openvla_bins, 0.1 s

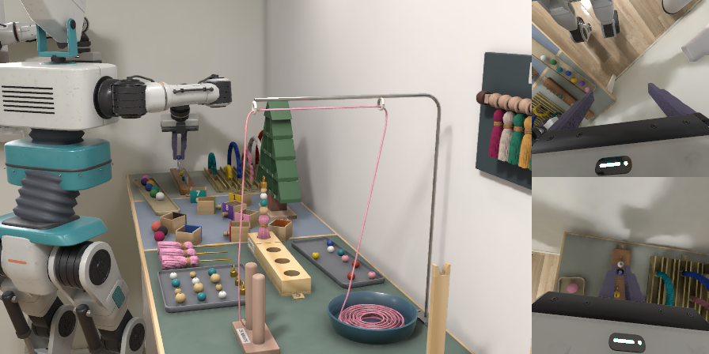R -320 -79 2342, -10 80 59, 97 -5 24, 17. L -628 -264 2207, 0 97 23, -94 -8 34, 128. Base. Camera 548, 0 -97 -23

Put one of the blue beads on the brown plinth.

128 131 129 128 128 128 22 128 128 128 128 128 128 255 128 128 128
